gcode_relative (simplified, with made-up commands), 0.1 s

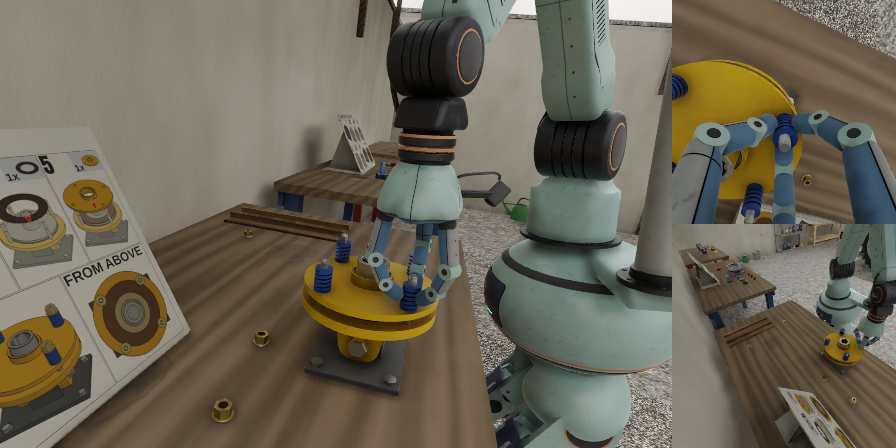R 225 368 950, -6 -1 -100, 16 99 -2, 17, tips 0 -15 146, 15 8 146, -15 8 146. Base. Camera 230 812 1145, 20 -94 -28, -97 -24 11

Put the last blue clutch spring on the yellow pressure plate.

G91 G1 X0.0 Y0.0 Z0.0 A0.0 B0.0 C0.0 S2.2
M100 (thumb) 0.0 -1.9 0.9
M100 (index) 2.7 0.8 1.1
M100 (middle) -2.0 1.3 1.0
